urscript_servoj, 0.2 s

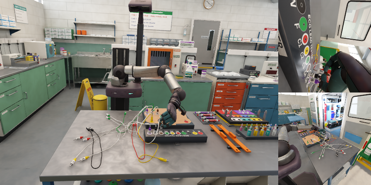R joints -79 85 -77 78 17 39 13, 617 225 85, 18 -80 -57, 98 18 5, 1, tips 18 35 107, 19 55 108, 7 45 63, -10 43 56, -22 42 51. Torso joints 699. Base. Camera 1384 43 506, -95 9 -30, 7 100 5
servoj([-1.3835, 1.4858, -1.3369, 1.3565, 0.3024, 0.6794, 0.2255])
rq_move(253)
set_thumb([0.018, 0.035, 0.107])
set_index([0.019, 0.055, 0.108])
set_middle([0.007, 0.045, 0.063])
set_ring([-0.010, 0.043, 0.056])
set_little([-0.022, 0.042, 0.051])
set_torso([0.699])
set_base([0.000, 0.000, 0.0000])

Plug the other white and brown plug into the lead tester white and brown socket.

servoj([-1.3886, 1.5781, -1.3747, 1.2998, 0.2610, 0.7437, 0.2697])
rq_move(255)
set_thumb([0.018, 0.042, 0.103])
set_index([0.020, 0.048, 0.104])
set_ring([-0.011, 0.042, 0.056])
set_little([-0.021, 0.041, 0.051])
